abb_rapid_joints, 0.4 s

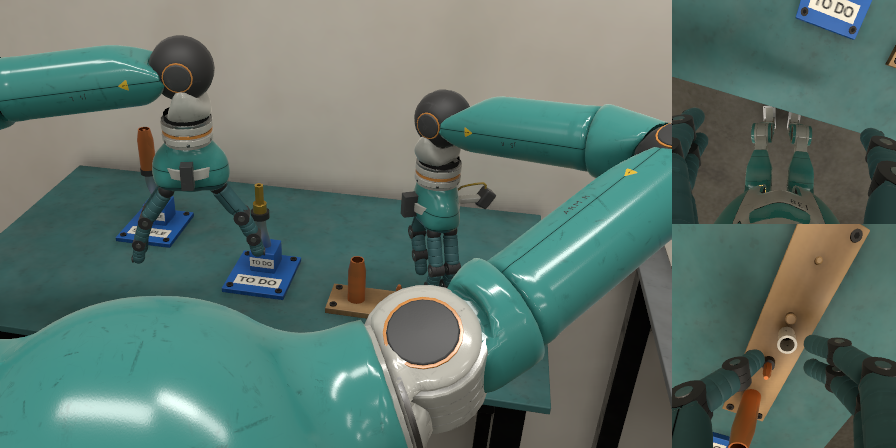R joints 141 92 -107 115 -71 81 33, 460 -303 909, -1 1 -100, -97 -23 1, 33, tips 0 -25 145, 12 25 147, -12 24 147. L joints 133 47 -69 106 -68 97 2, 409 6 993, 0 0 -100, 0 -100 0, 126, tips 0 75 145, 12 -74 147, -12 -74 147. Torso joints 361. Base. Camera -417 -122 1502, 86 -5 -50, -5 -100 1
T_ROB_R: MoveAbsJ [140.5,92.4,-107.0,114.8,-71.4,81.3,33.3], vmax, fine, tool0;
T_ROB_R: g_MoveTo 32.8;
T_ROB_R: Set_thumb [0.0,-25.4,145.4];
T_ROB_R: Set_index [11.5,24.6,146.7];
T_ROB_R: Set_middle [-11.5,24.4,146.8];
T_ROB_L: MoveAbsJ [132.9,46.7,-69.1,105.8,-68.1,97.5,1.5], vmax, fine, tool0;
T_ROB_L: g_MoveTo 126.1;
T_ROB_L: Set_thumb [0.0,75.1,145.4];
T_ROB_L: Set_index [11.5,-74.0,146.6];
T_ROB_L: Set_middle [-11.5,-74.0,146.6];
Set_torso [361.0];
Set_base [0.0,0.0,0.0];

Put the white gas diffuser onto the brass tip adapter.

T_ROB_R: MoveAbsJ [139.3,92.4,-107.1,115.2,-72.3,80.1,31.8], vmax, fine, tool0;
T_ROB_R: g_MoveTo 27.1;
T_ROB_R: Set_thumb [0.0,-20.4,145.4];
T_ROB_R: Set_index [11.5,19.6,146.7];
T_ROB_R: Set_middle [-11.5,18.4,146.8];
Set_base [-0.1,0.0,0.0];
